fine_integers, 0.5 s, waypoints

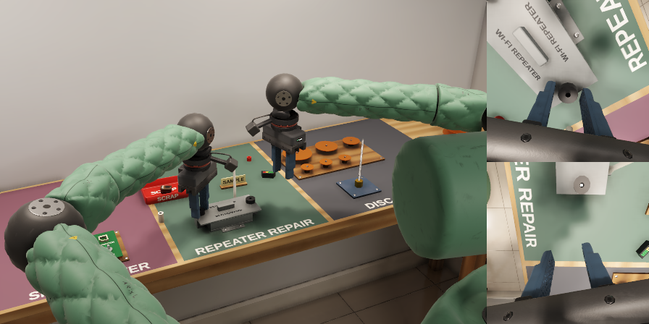R 773 -381 897, 0 0 -100, 100 -5 0, 38. L 856 -178 829, 0 0 -100, -42 91 0, 34. Camera -88 461 1560, 68 -56 -47, -64 -76 -2
77314,-38050,89669,22753,21626,4,3773,85578,-17832,82892,-6754,30669,5,3368

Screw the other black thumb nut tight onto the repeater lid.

77279,-38060,89673,22931,21485,-35,3773,85556,-17796,82942,-7513,30502,36,0
